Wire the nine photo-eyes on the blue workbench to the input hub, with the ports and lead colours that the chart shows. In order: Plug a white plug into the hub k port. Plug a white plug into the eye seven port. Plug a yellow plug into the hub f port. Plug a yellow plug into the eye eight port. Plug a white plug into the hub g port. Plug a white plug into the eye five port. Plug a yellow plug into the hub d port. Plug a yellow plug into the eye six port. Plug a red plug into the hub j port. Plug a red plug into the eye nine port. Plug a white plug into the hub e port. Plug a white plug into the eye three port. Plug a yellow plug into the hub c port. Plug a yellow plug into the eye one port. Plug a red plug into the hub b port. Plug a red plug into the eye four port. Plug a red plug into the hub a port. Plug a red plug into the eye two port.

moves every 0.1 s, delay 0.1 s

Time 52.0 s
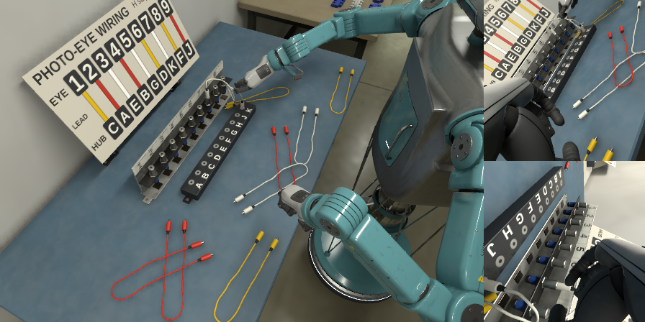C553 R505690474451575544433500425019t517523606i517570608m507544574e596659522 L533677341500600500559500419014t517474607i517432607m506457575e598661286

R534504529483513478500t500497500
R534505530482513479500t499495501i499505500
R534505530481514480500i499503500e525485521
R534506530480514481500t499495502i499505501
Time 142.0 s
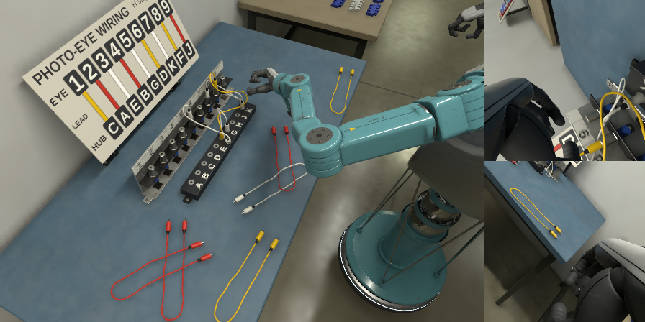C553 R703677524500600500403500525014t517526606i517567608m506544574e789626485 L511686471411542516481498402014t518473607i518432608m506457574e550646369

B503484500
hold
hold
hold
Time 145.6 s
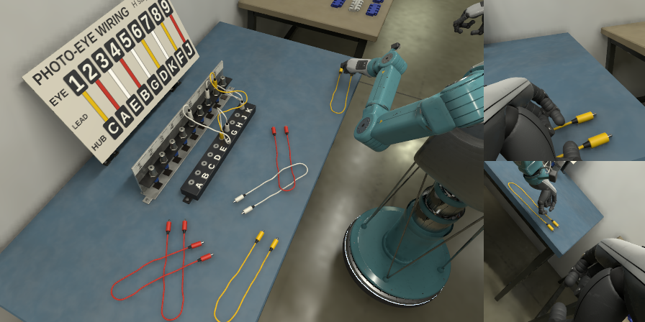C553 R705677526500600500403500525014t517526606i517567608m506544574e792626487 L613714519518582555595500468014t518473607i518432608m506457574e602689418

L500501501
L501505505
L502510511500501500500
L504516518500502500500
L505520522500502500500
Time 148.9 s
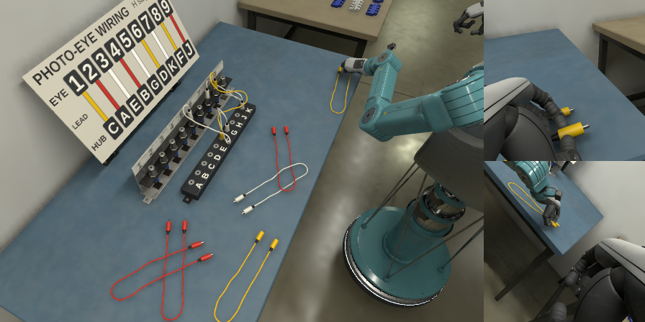C553 R706677526500600500403500525014t517526606i517567608m506544574e792626487 L614718528519583552594500465001t518466606i520443608m507457566e605686425

L474471482492505503500t501490495i501511494e473493493
L469472477490506504500t502488493i502513492m500499498e469491492
L468472476490507505500t502486492i503514491
L467473476489507506500t502484490i503516489m500499499
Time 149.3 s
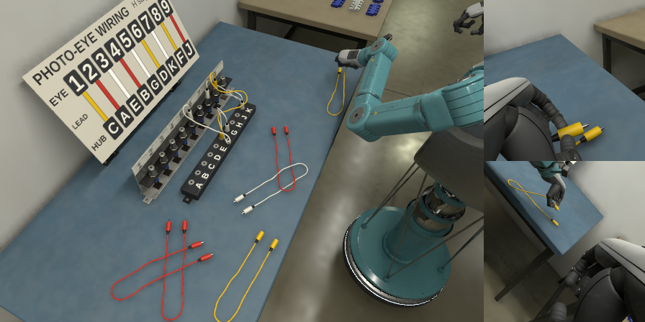C553 R705677526500600500403500525014t517526606i517567608m506544574e792625487 L601706519518590540590501457001t518466606i518443607m507456563e592682422

L467473475489506506500t502482489i504518487
L466475475489506506500
L465480474489507507500
L464489473488508508500e471483486
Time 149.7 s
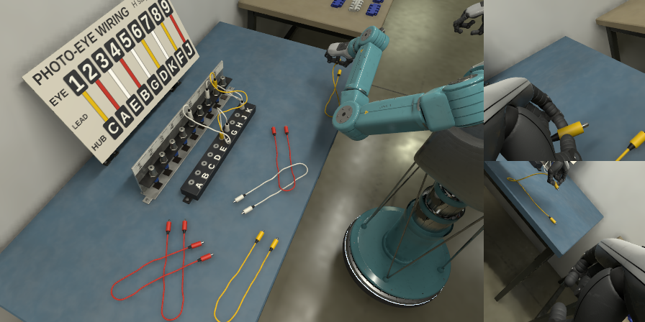C553 R706677526500600500403500525014t517526606i517567608m506544574e792625487 L587696507512597523586502448001t518465606i519443607m507455563e581676418

L463495472487508508500t502485491i503516489
L462498471487508509500t502489494i503513492m500499498
L463499471487509510500t501493496i501509494
L463500471487509510500t501494496i502508495m500500499
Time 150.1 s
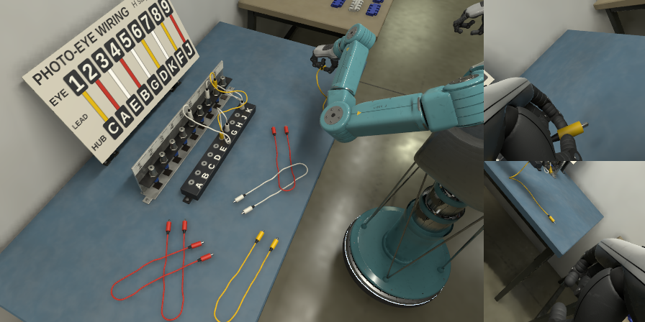C553 R705677526500600500403500525014t517526606i517567608m506544574e792626487 L572695496502600506579503439001t518465606i518443607m507455562e572671412

L463500471488508511500m500500501
L463500471488508511500
L463501470488509512500
L463501470489509512500e484484472
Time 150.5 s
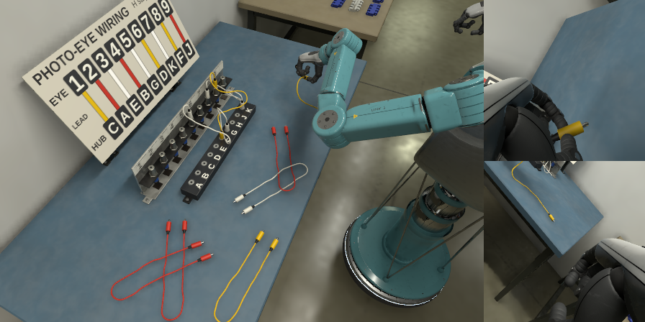C553 R706677526500600500403500525014t517526606i517567608m506544574e792625487 L553695480482597487569503427002t519465605i519443607m507454562e562665399

L463501470490508512500e485483471
L463500470491508512500
L463501470491508513500
L463501470491508514500
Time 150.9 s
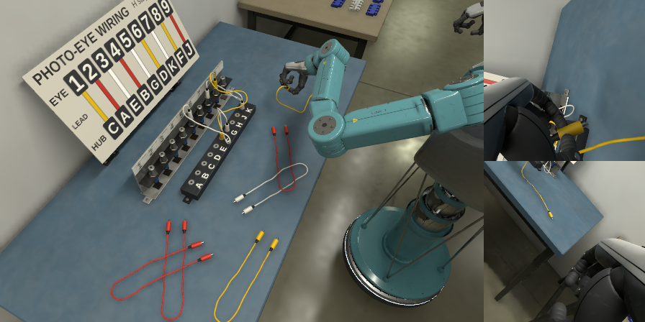C553 R705677526500600500403500525014t517526606i517567608m506544574e792626487 L536695467462590477558503419002t519465605i519443607m507454562e557658386

L464501470492508514500
L464502469492508514500
L463502469492508514500
L463502469493508513500
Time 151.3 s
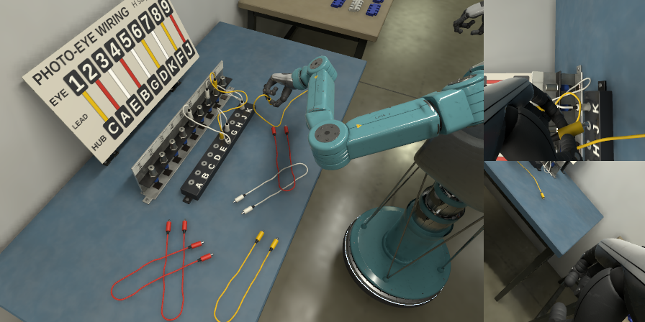C553 R706677526500600500403500525014t517526606i517567608m506544574e792626487 L519695453441576472547504412002t519465605i519443607m507454562e555651373

L463503469495507512500
L463505468496506510500
L462506468497505509500
L462506469497504508500
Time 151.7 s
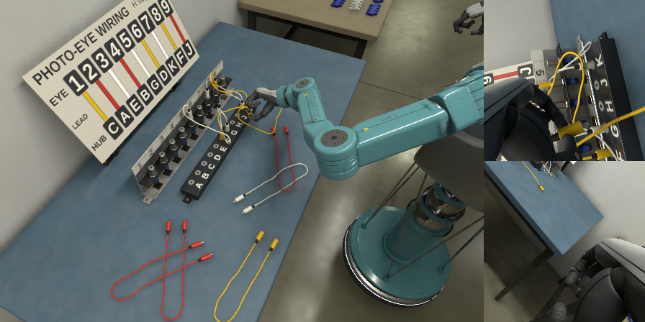C553 R706677526500600500403500525014t517526606i517567608m506544574e792626487 L504696441429565473539504408002t519465605i519443607m507454562e555645364

L463506469497504508500
L463507469498504507500
L463507469498504507500
L465508471498504507500
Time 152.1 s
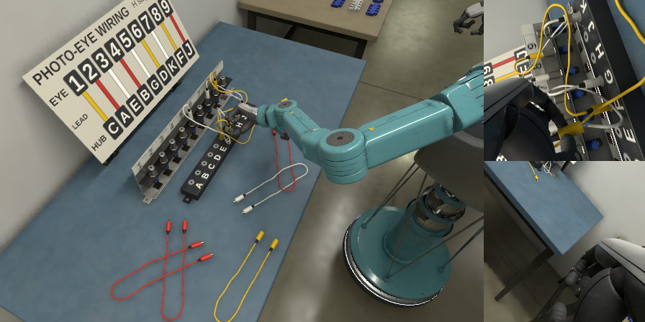C553 R706677526500600500403500525014t517526606i517567608m506544574e792626487 L485699426419554476532505405002t519465605i519443607m507454562e556638356

L470511476498503506500
L479516485499502504500
L487518492
L492515496t500491496i501511495
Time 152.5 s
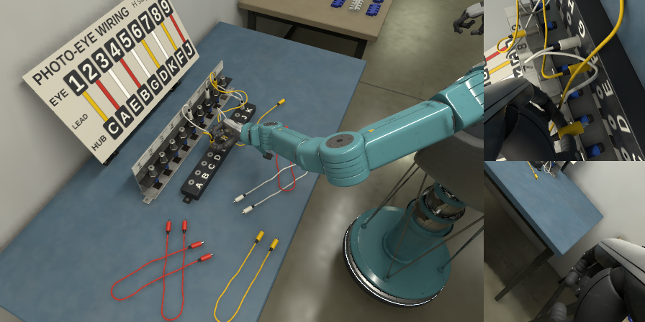C553 R706677526500600500403500525014t517526606i517567608m506544574e792626487 L476704419415548478528505404002t519465605i519443607m507454562e556640356

L496510499
L498504500
hold
L500500500
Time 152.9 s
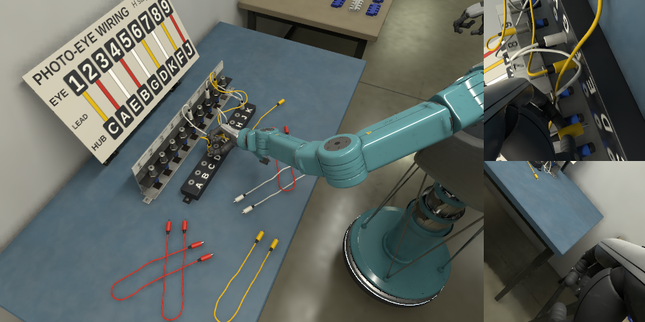C553 R706677526500600500403500525014t517526606i517567608m506544574e792626487 L474707418415548478528505404002t518466606i518443608m507454562e557643357

hold
L500501500
L500504500499500500500
L500507501
L500508501499500501500e499503505
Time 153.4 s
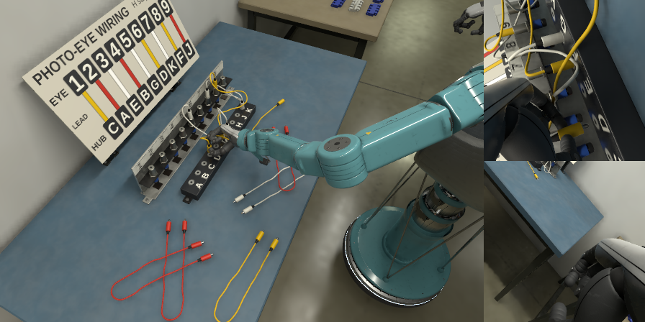C553 R706677526500600500403500525014t517526606i517567608m506544574e792626487 L474709419415548477528504404002t518466606i518443608m507454562e557645358

L500507500e499502504
L500505499
L500505499t501490495i502511494
L500504500t502488494i503513493
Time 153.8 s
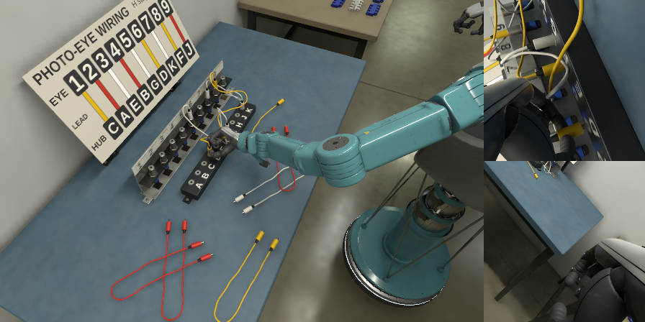C553 R706677526500600500403500525014t517526606i517567608m506544574e792626487 L474711418415547477528504404002t517466606i518443608m507454562e557646359

Lt502486492i503515491
Lt503484491i504517489
Lt503481490i504519488
L500503499t503479488i505521486
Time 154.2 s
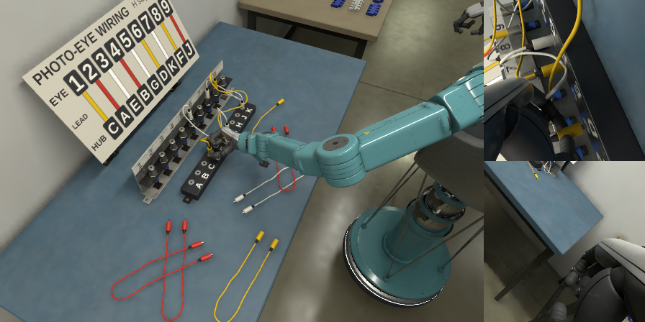C553 R706677526500600500403500525014t517526606i517567608m506544574e792626487 L474711419415547477528504404002t517465606i518443608m507454562e557646359

L500505499
L499507499t503479487
L499508499i505521485
L499509499
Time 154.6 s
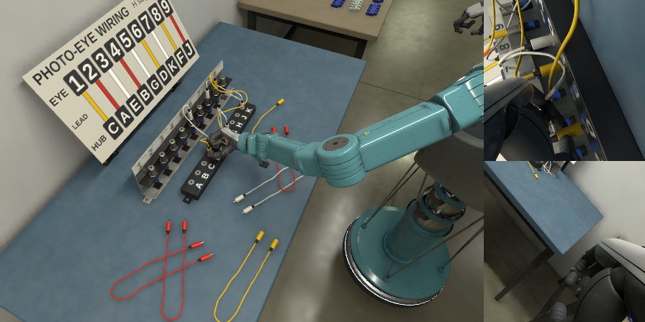C553 R706677526500600500403500525014t517526606i517567608m506544574e792626487 L474712418415547477528505404001t517465606i518443608m507454562e557646360

L500510499
L501511499
L501513499
L501514499
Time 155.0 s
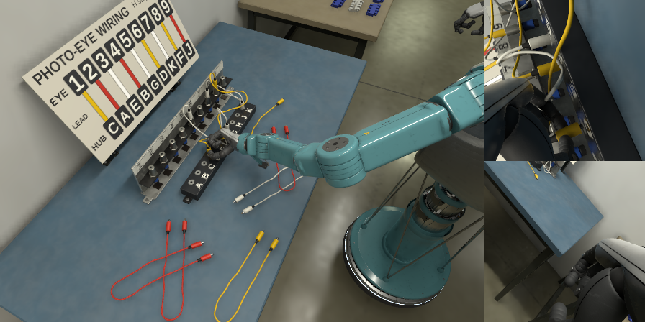C553 R706677526500600500403500525014t517526606i517567608m506544574e792626487 L474713418415547477528505404001t516465606i518443608m507454562e557647360

hold
L500509499
L500507499
L500504500
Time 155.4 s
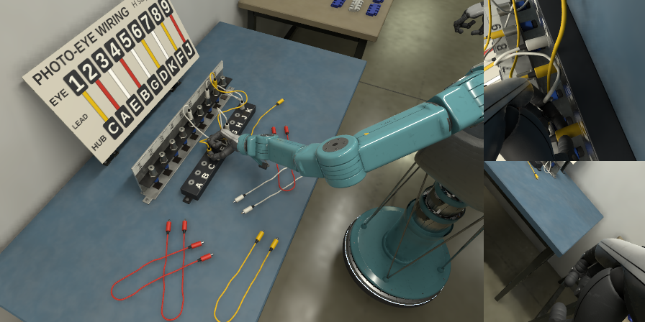C553 R706677526500600500403500525014t517526606i517567608m506544574e792626487 L474713419415547477528505404001t515465606i518443608m507454562e557648360

L500502500
L500501500
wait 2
Lt504480488i505520487m500501501
Lt503486493i503513492m500501504
Lt502497499i501502498m500501506
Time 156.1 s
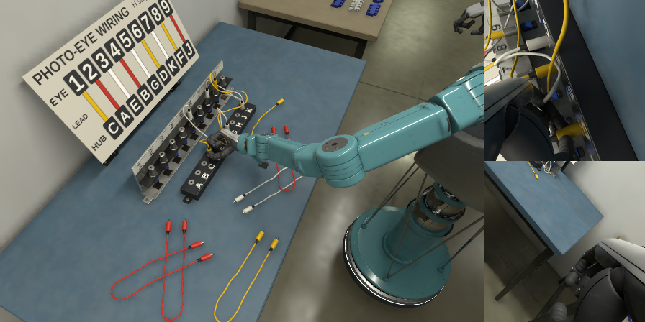C553 R706677526500600500403500525014t517526606i517567608m506544574e792626487 L474713419415547477528504404001t516465606i518443608m507455563e557647360

Lt501503500i499495500m500502508
Lt501503501i499494500m500501505
Lt501503501i499495500
L500499501i500496500m500500502
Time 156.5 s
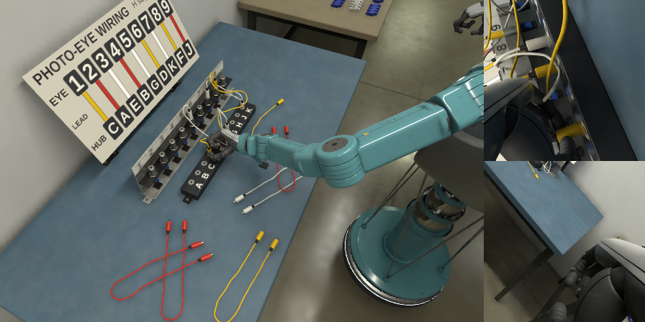C553 R705677526500600500403500525014t517526606i517567608m506544574e792626487 L474714419415547477528504404005t517468607i518438608m507457571e557647360

L501495501i500498500m500500502
L502490500i500498500m500500503
L503484501i499500500
L506479502t500502499
